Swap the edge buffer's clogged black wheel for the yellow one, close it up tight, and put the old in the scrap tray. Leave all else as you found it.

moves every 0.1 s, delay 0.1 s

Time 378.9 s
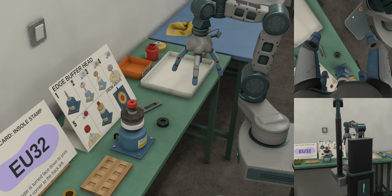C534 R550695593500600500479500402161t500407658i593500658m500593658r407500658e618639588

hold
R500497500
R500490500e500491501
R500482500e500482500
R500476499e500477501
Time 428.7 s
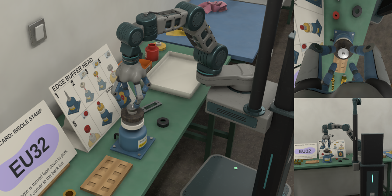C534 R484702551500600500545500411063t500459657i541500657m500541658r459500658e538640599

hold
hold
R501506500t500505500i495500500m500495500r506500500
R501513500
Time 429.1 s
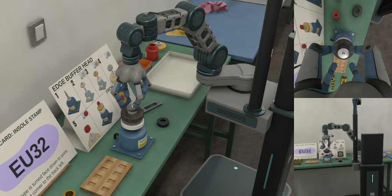C534 R484703551500600500545500411063t500459657i541500657m500541658r459500658e538640599

R500517500t500505500m500495500r506500500
R500517501t500505500i495500500m500495500r506500500
R500512501t500505500m500495500r506500500
R500507500t500505500i496500500m500495500r506500500
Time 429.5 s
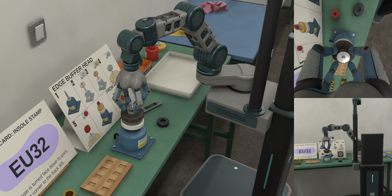C534 R484710552500600500545500411048t500467657i534500657m500534657r468500658e538640599

Rt500505500i496500500m500495500r506500500
Rt500505500i496500500m500495500r506500500
Rt500505500i496500500m500495500r506500500
Rt500499500i499500500m500499500r501500499
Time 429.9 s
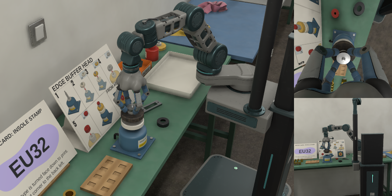C534 R484711551500600500545500411039t500472658i530500657m500530658r473500658e538640599

Rt500505498i492500497m500491497r510500496
Rt500511495i483500493m500482492r518500491
Rt500513494i480500491m500480490r521500490
Rt500510496i485500494m500485493r516500493
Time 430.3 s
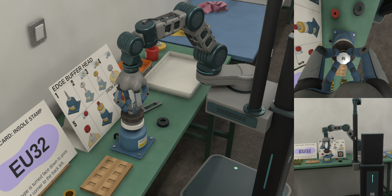C534 R484711551500600500545500411035t500474657i529500657m500527657r475500657e538640599

hold
hold
R500492501
R500484501
R501480503
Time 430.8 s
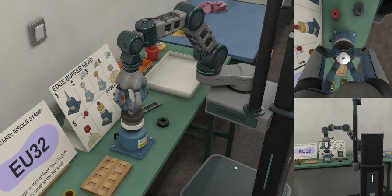C534 R484709551500600500545500411035t500474657i529500657m500527657r475500657e538640599

R501481507
R500485519
R501491533
R502501543t500510496i484500493m500484493r517500492
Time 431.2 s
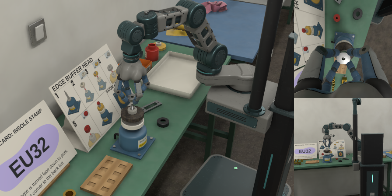C534 R484702557500600500545500411035t500474657i529500657m500527657r475500657e539638602

R502511548t500511495i481500492m500481492r519500491
R501523546t500513494i479500490m500479490r521500489
R501531541i478500490m500478490r522500489
R502538534
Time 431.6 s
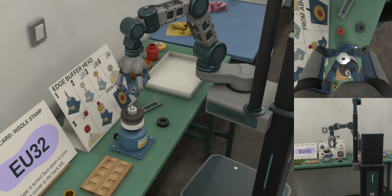C534 R485711578500600500545500411034t500474656i528500657m500527657r475500657e544634618

R502542528
R501546522
R500549517
R500549511
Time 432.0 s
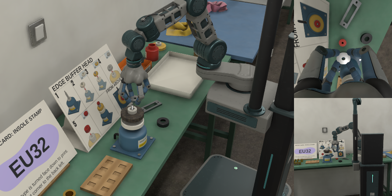C534 R485731588500600500545500411034t500474656i528500657m500527657r475500657e541635622

R501547507
R501540504
R501530502
R500519500
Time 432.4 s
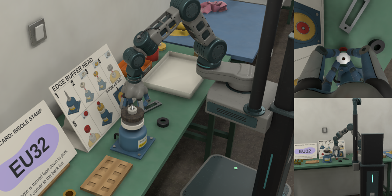C534 R486747590500600500545500411034t500474656i528500657m500527657r475500657e537639620

R500510500
R500504500
hold
hold
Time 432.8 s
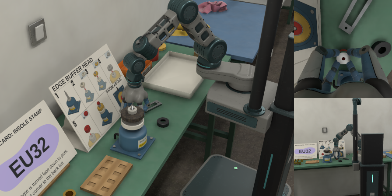C534 R486751590500600500545500411035t500474657i529500657m500527657r475500657e534641619

Rt500510496i483500493m501483493r516500493
Rt500503499i494500498m500494498r506500498
Rt500499500i501500500m500501500r499500500
R500498500t500497500i503500500m500503500r497500500
R500491500t500495500i505500500m500505500r495500500
R501481500t500487500i513500500m500512500r485500500
R504469500t500489500i509500500m500510500r487500500
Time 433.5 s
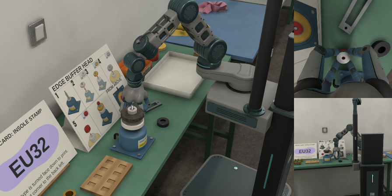C534 R485749590500600500545500411041t500470657i532500657m500531657r472500657e535640620

R508458499t500493500
R512451496r497500500
R513449492
R511449485
